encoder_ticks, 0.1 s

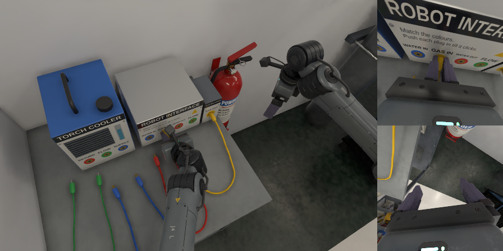R joints 39 -7 -13 70 15 -109 144, 616 -120 151, 1 3 -100, 59 -81 -2, 94. L joints 50 38 -81 76 1 -38 -98, 700 238 61, 83 0 -56, 0 -100 0, 14. Torso joints 548. Base. Camera 340 380 774, 44 -27 -86, -45 -89 6
2488,1971,1898,2849,2216,805,3689,94,2615,2483,1123,2914,2062,1619,936,14,548,0,0,2048

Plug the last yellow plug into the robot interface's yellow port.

2487,1971,1898,2850,2216,805,3689,94,2615,2488,1122,2922,2062,1621,935,36,548,0,0,2048
